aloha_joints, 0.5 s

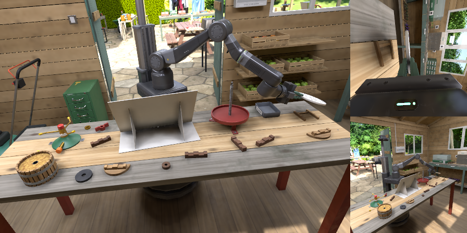R joints -28 72 48 94 39 -23, 708 504 138, 32 88 -34, 11 33 94, 7. Torso joints 511. Base. Camera 1285 -595 663, -76 42 -50, 51 86 -7
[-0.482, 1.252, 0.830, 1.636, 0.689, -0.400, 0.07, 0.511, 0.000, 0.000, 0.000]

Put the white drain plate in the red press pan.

[-0.419, 0.990, 1.195, 1.927, 0.688, -0.684, 0.00, 0.511, 0.000, 0.000, 0.000]
